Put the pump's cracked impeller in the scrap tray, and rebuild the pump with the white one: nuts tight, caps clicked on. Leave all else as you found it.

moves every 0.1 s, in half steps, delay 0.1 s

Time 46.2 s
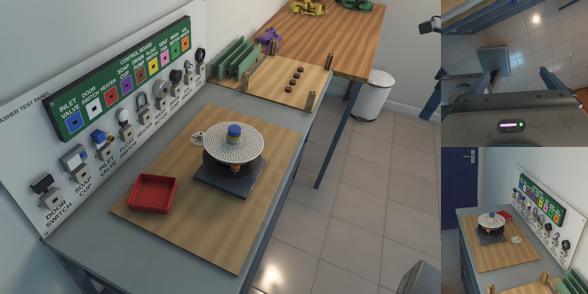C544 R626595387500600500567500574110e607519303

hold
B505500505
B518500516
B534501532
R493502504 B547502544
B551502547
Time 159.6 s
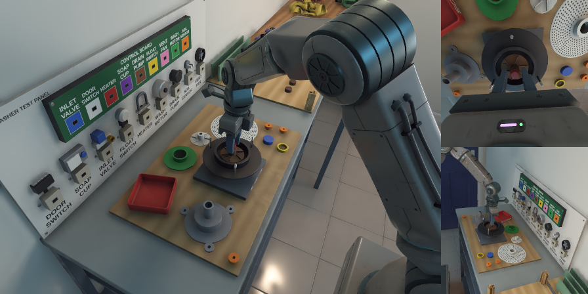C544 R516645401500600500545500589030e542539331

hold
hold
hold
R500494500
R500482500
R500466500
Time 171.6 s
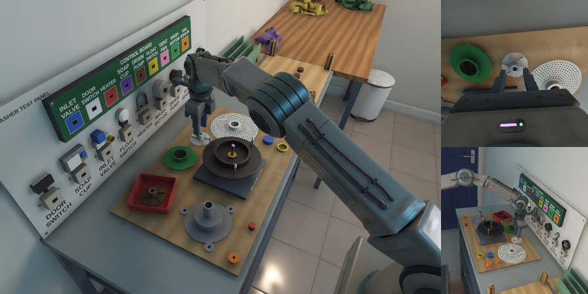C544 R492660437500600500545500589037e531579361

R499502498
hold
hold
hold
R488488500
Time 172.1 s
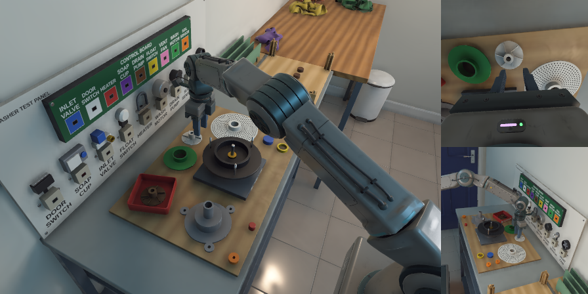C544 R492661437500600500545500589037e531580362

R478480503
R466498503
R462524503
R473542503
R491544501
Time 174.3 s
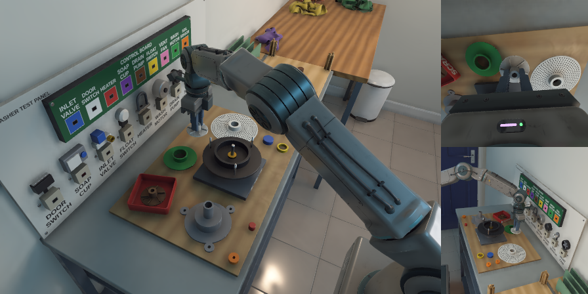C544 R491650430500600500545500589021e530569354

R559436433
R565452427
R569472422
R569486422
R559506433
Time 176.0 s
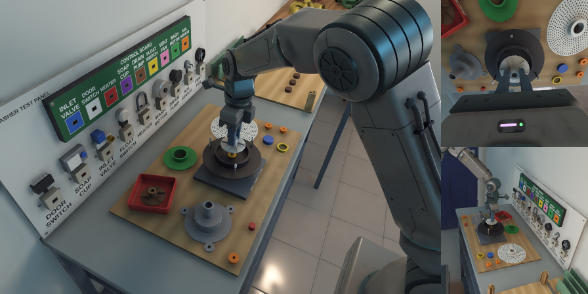C544 R517639401500600500545500589021e545537330

R500512500
R500514500
R498518501
R498520501
R500522500
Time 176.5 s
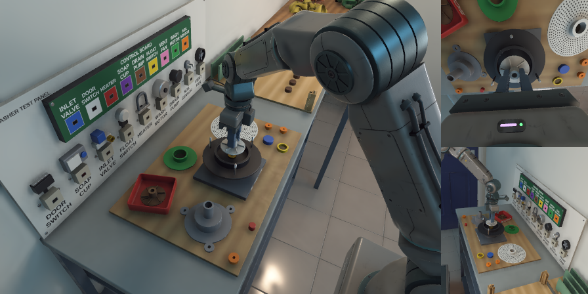C544 R517641401500600500545500589021e544538331

R500522500
R500520500
R498520501
R498522501
R500522500
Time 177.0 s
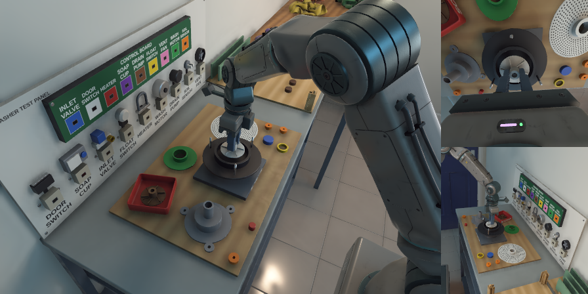C544 R517644401500600500545500589021e543539332

R500522500
R500520500
R498520501
R498520501
R498522501
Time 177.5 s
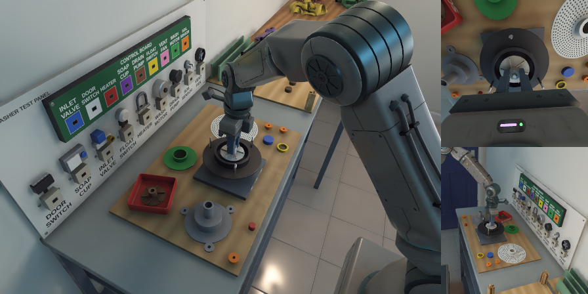C544 R517647401500600500545500589021e542540333

R500522500
R500522500
R498522501
R498526501
R498502501
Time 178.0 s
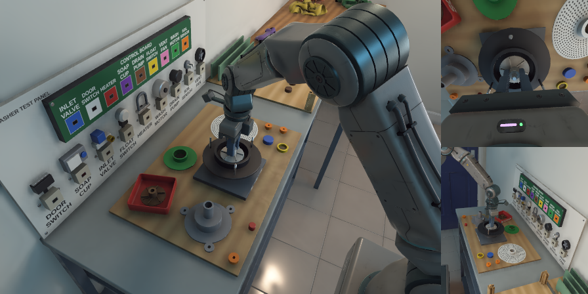C544 R517649401500600500545500589021e541541333

hold
hold
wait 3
R500500500
hold
hold
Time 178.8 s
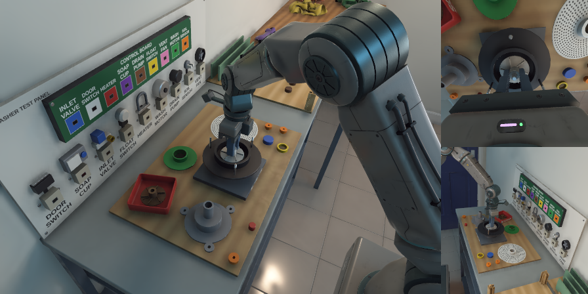C544 R517649401500600500545500589021e542540333

hold
R500500500500500500516
hold
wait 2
R500496500
R500486500
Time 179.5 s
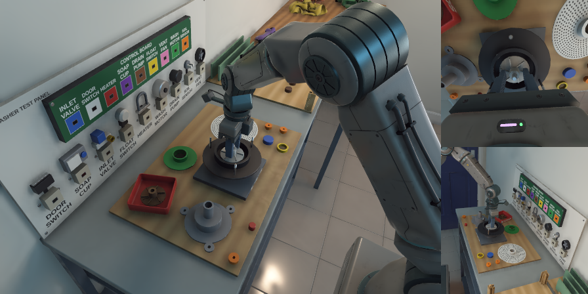C544 R516649401500600500545500589037e542540333

R500472500
R500460500
R500456493
R507464474
R512476449
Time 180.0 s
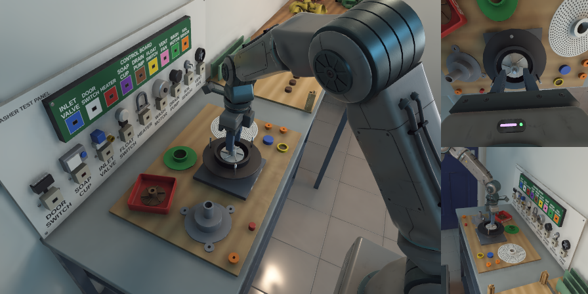C544 R516641401500600500545500589037e544537331

R521494422
R524512405500500500497
R526528400
R522538402
R523550407
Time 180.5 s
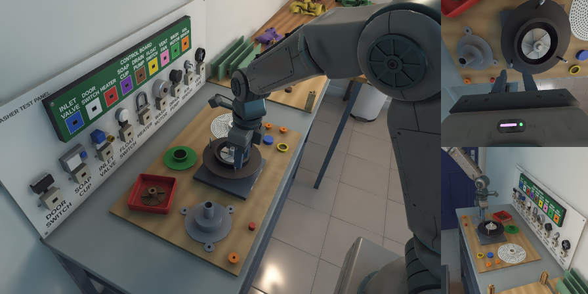C544 R522641381500600500545500589034e553528319

R522556409
R521560412
R520560420
R516558440
R510550460
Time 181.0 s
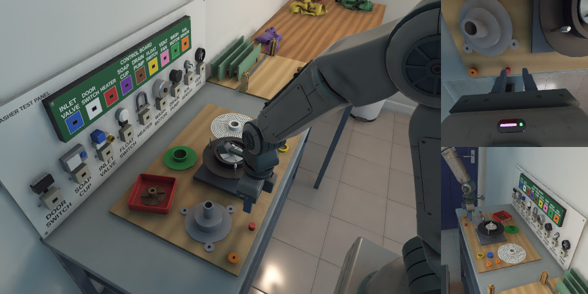C544 R527656357500600500545500589034e554526313

R505532482
R501514494
hold
hold
R500512500e487508502
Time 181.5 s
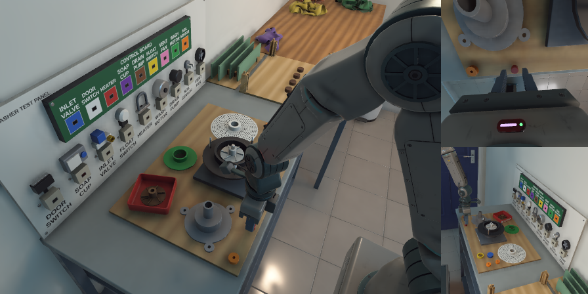C544 R528663352500600500545500589034e551528314

R500524500
R500530500
R502526499
R502516499
hold
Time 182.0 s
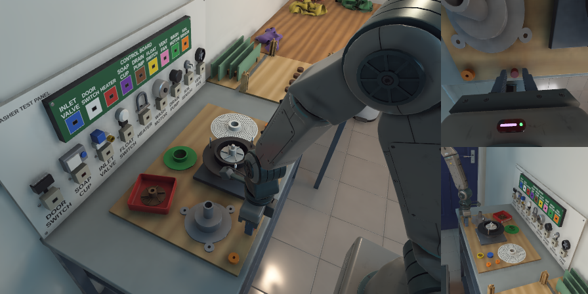C544 R528669352500600500545500589034e547531317

R500500500
R500500500500500500466
hold
hold
hold
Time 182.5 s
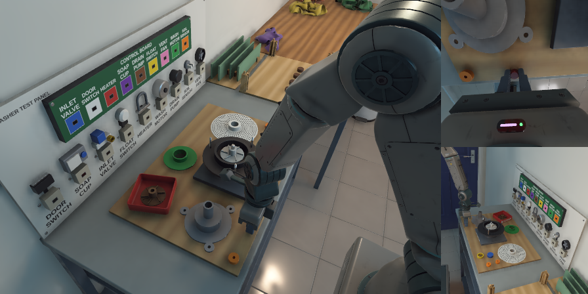C544 R529669352500600500545500589017e546531317

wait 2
R500492500
R499480503
R496458519
R492438539
R486428559
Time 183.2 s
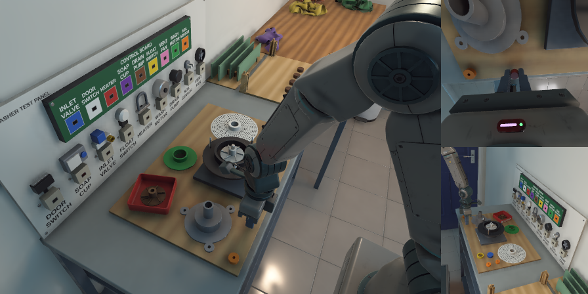C544 R528663354500600500545500589017e549529315

R483426576
R480428582
R479430585
R478438588
R477450593
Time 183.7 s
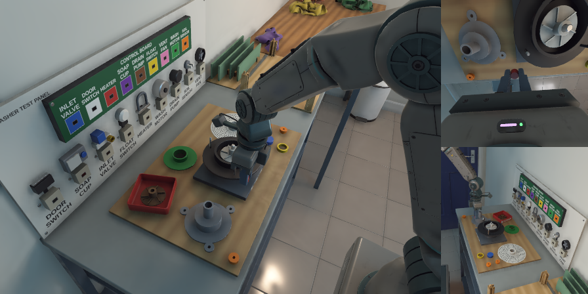C544 R523644375500600500545500589017e554527316

R474466600
R476480602
R479500585e461540547
R484516563
R490518533
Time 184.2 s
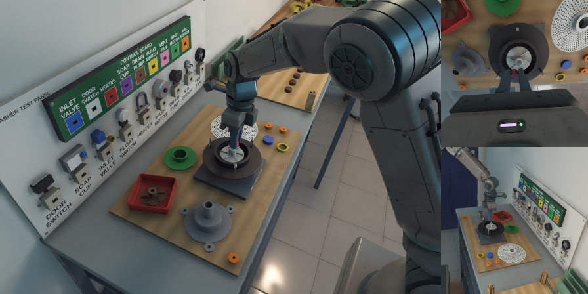C544 R517639399500600499545500589017e547535327

R498512511
R500506500
hold
hold
hold
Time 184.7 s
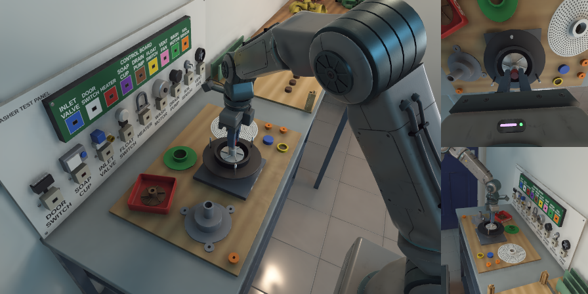C544 R516641401500600500545500589017e544538331

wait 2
R502502499
R502506499
R500508500
R500508500
R500508500
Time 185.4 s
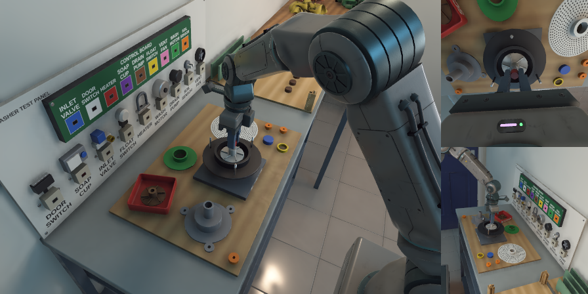C544 R516642401500600500545500589017e544538331

R500510500
R501510502
hold
hold
hold
R500502500
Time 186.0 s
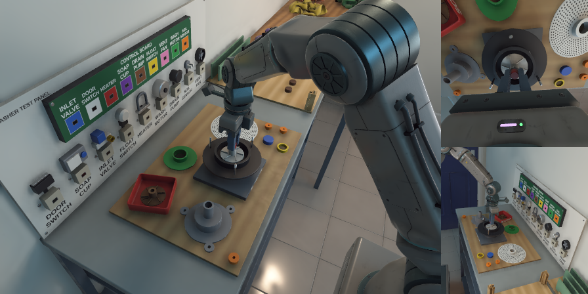C544 R517644401500600500545500589017e543539332

R500506500
R500510500
R500510500
R500512500
R500516500
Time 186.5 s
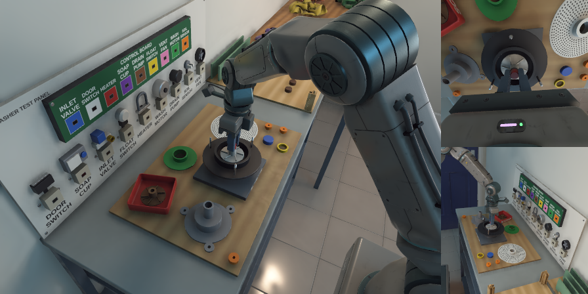C544 R516645401500600500545500589017e543539332

R500520500
R500522500
R500526500
R499502503
hold
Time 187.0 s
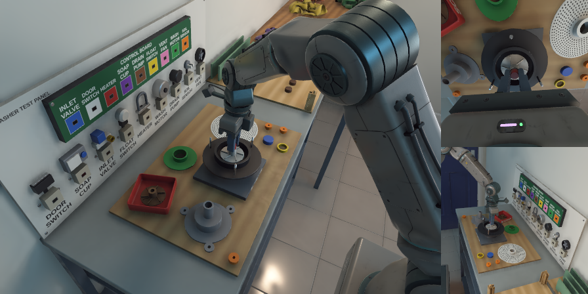C544 R516645401500600500545500589017e543539332

hold
hold
hold
hold
R500500500
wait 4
R500500500500500500516
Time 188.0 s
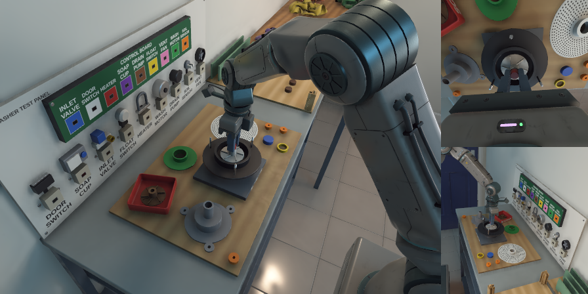C544 R516645401500600500545500589017e543539332

hold
hold
R500500500
R500490500
R500472500
R491460504500500500508
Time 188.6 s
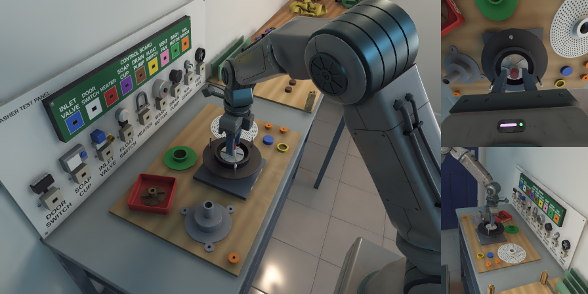C544 R516644401500600500545500589033e543539332

R468464509
R438480519500500500513
R411502525
R399522528500500500508
R397540529
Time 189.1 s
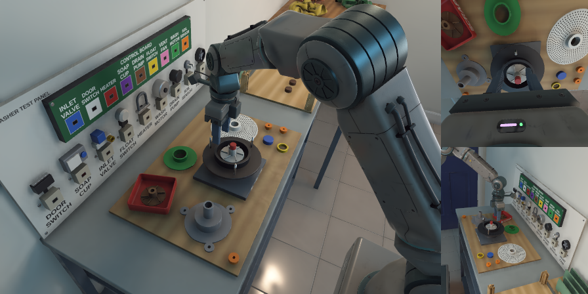C544 R505638405500600500545500589048e539542333

R404556529500500500507
R413570528
R429576522
R448572515e465572523
R468556509e475552514
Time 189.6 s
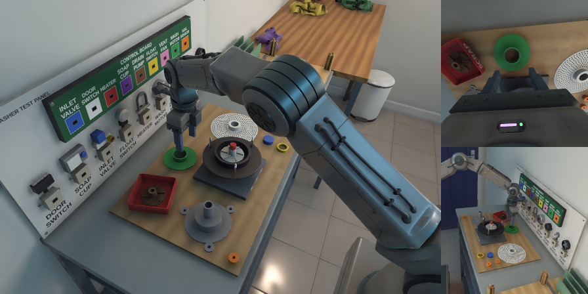C544 R481653412501600500545500589063e526564343

R484532505
R497512502
hold
hold
R500500500
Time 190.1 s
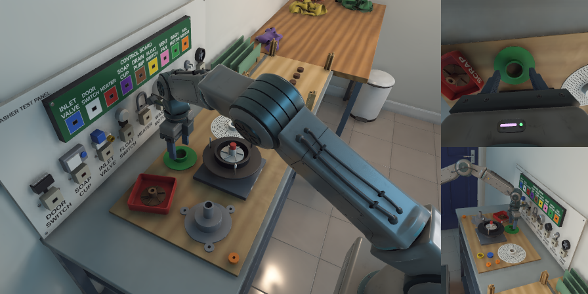C544 R477661413500600500545500589063e522571345

hold
R500506500
R502516499
R502526499
R502530499
R502524499
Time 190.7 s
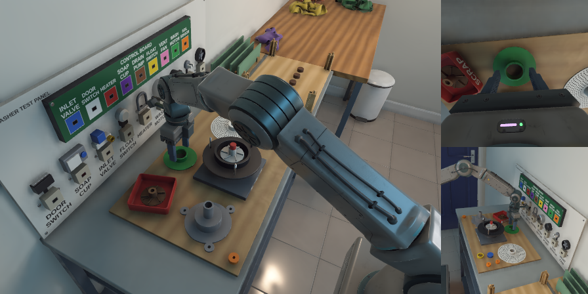C544 R477664413500600500545500589063e522572345

R502512499
hold
R500500500
R500500500500500500460
R500500500500500500460
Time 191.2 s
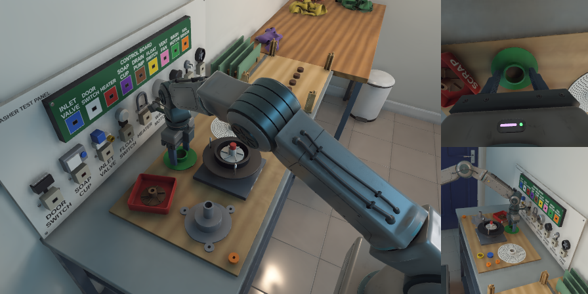C544 R477667413500600500545500589063e521573346

R500500500500500500460
R500500500500500500490
R500498500500500500490
R500498500500500500490
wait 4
R500492500
R503478501
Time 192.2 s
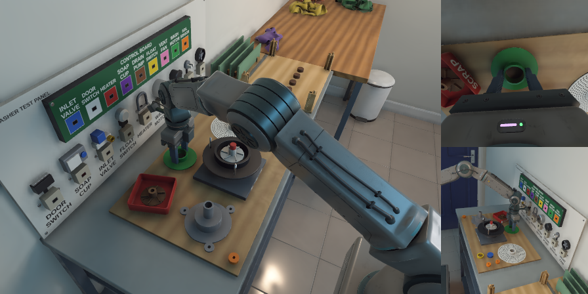C544 R477667413500600500545500589047e521573346

R506448498
R514422496
R522402493
R529398493
R540408488e529438471
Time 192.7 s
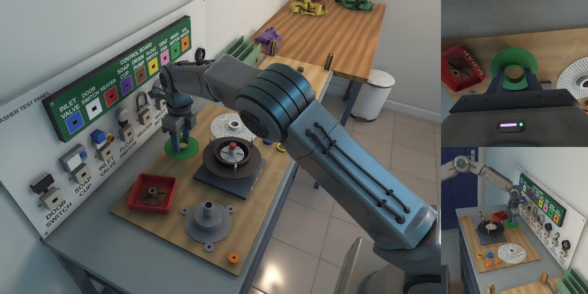C544 R479652412500600500545500589047e525564343

R554424484e533436467
R577450476e543430463
R597472473
R607486471
R605492470
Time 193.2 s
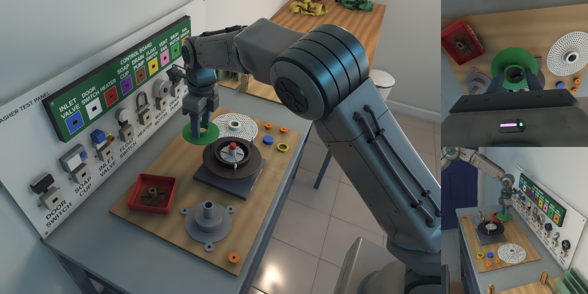C544 R496635407500600500545500589047e536546334

R588506474
R566520481
R535532492
R512536497
R500534500
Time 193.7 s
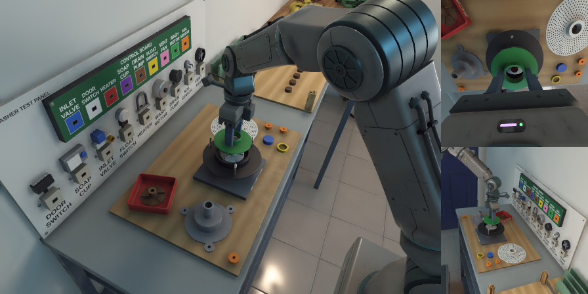C544 R516638401500600500545500589047e546536330

R498528501
R500516500
hold
hold
hold
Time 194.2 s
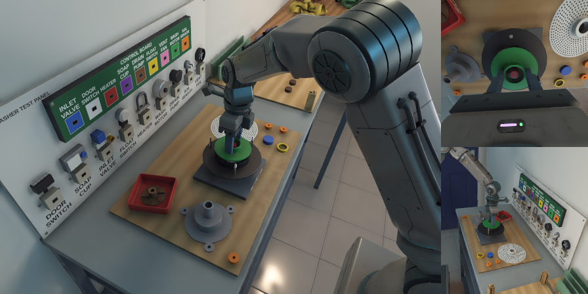C544 R517644401500600500545500589047e544538332

R500502500
R500506500
R500508500
R500510500
R500510500
R500510500
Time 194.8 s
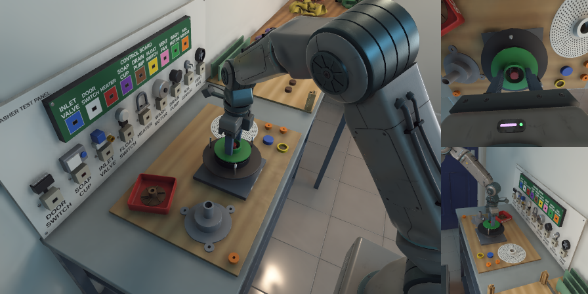C544 R516646401500600500545500589047e543539333

R500506500
hold
R500502500
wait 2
R500502500500500500516
hold
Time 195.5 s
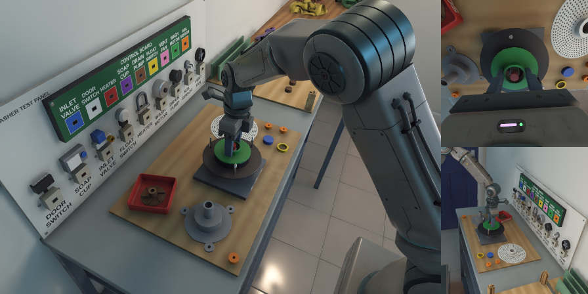C544 R516647401500600500545500589048e543540333

hold
hold
R500484500
R500456500e510486482
R497446488501500502495e512478471
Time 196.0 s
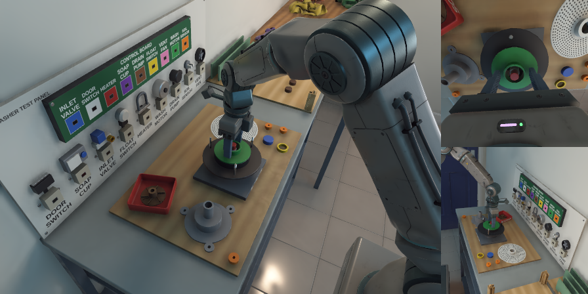C544 R516645401500600500545500589063e543539333

R489458464e512476464
R478480438500500500495
R467500412
R461514396499500498494
R462518394
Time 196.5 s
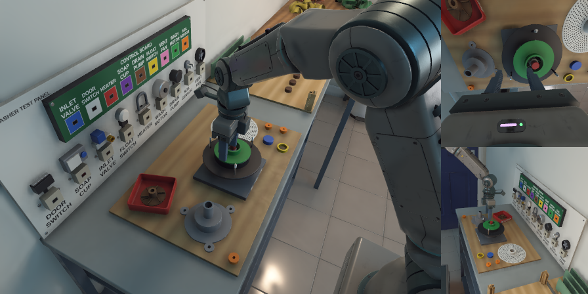C544 R511638387500600500545500589046e546533322

R462516394500500500494
R463516393
R468522404
R474532426
R482530454
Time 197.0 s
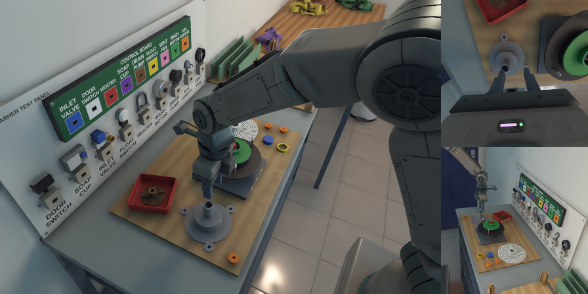C544 R502644360500600501545499589041e547529309

R492520481
R499508496
hold
hold
R500514500
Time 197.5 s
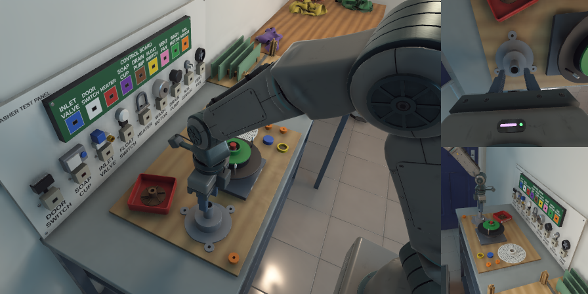C544 R500647356500600500545500589041e545530308

R500530500
R500542500
R500544500500502500500e471520507
R501542502e473520506
R500534500
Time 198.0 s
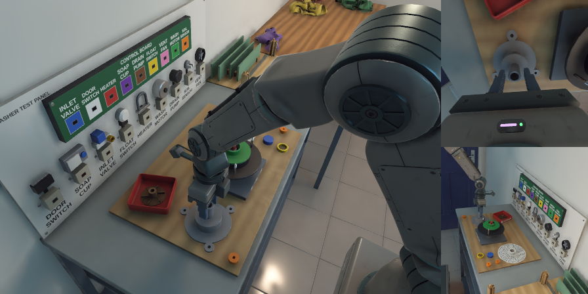C544 R500656356500600500545500589041e541534309

R501518502
hold
R500500500
R499500498500500500460
hold
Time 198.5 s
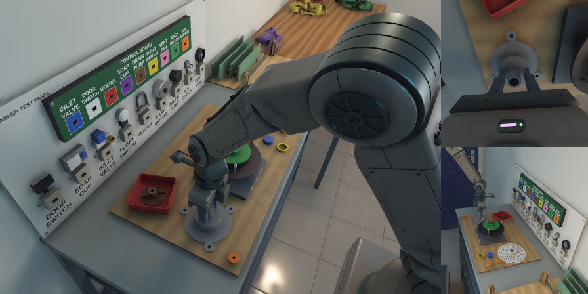C544 R500660356500600500545500589040e538536310

hold
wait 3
R500492500
R501478502
R503452505
R504430509
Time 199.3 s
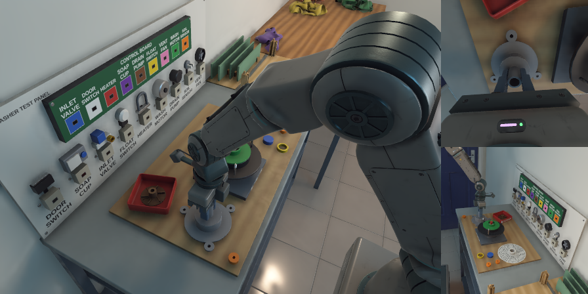C544 R500658356500600500545500589025e539535310

R506410517
R508402523
R514408536
R518422550
R525446572
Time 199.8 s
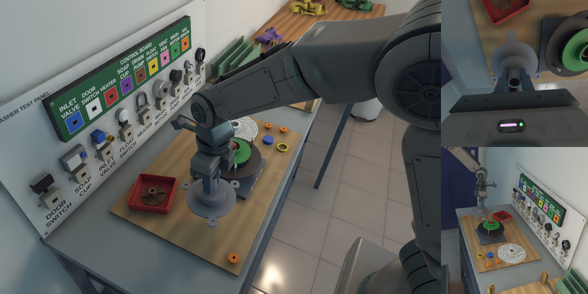C544 R502636361500600500545500589025e551527308

R529466589500498500500
R533484598e485514539
R534492600
R534494597
R535496594
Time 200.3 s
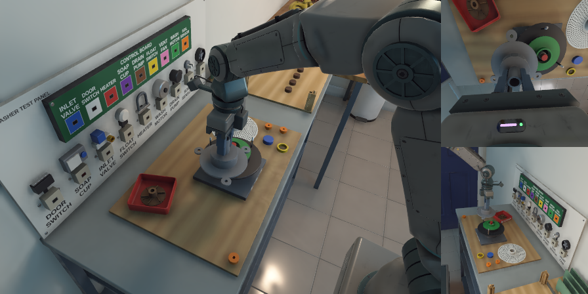C544 R510627384500600500545500589025e551529316

R527508578
R520520556
R510524530
R504518509
R500510500
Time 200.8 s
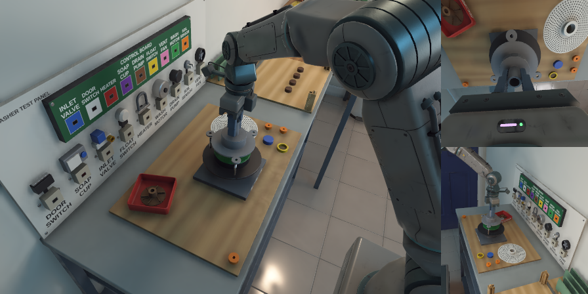C544 R516630401500600500545500589025e547534328

hold
hold
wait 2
R500500500
R500504500
R502508499
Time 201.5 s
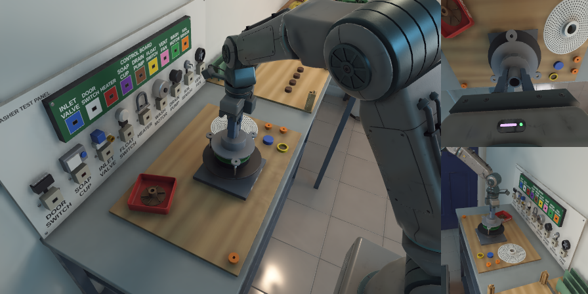C544 R516632401500600500545500589025e547535328

R502510499
R500510500
R500510500
R500510500
R500510500
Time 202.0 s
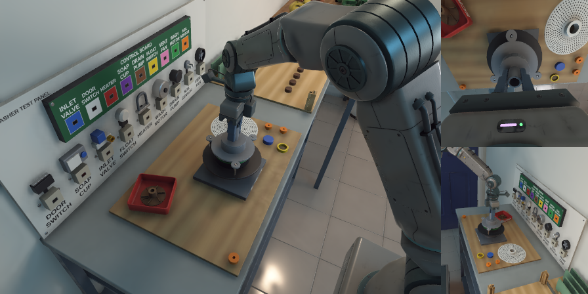C544 R516635401500600500545500589025e546536329

R500510500
R500510500
R500510500
R500508500
hold
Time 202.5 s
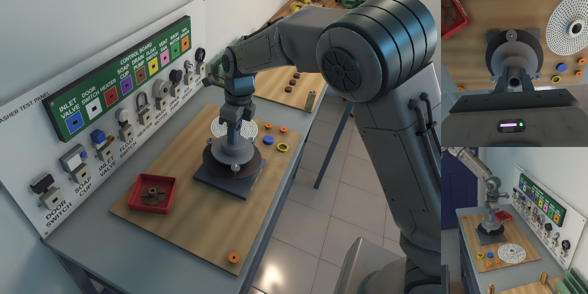C544 R516637401500600500545500589025e545536330

hold
R500500500
hold
hold
hold
R500500500500500500516
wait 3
R500494500
R500476500
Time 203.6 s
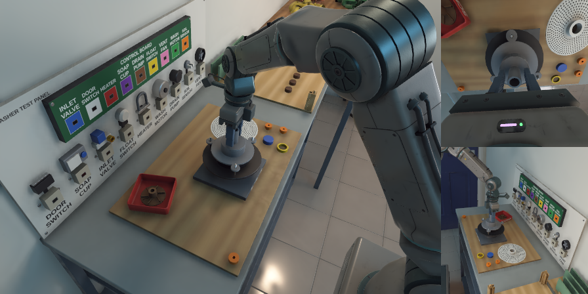C544 R516637401500600500545500589041e545536330

R500458500
R500444500
R504446507
R517460522500496500500
R533486548500492500500
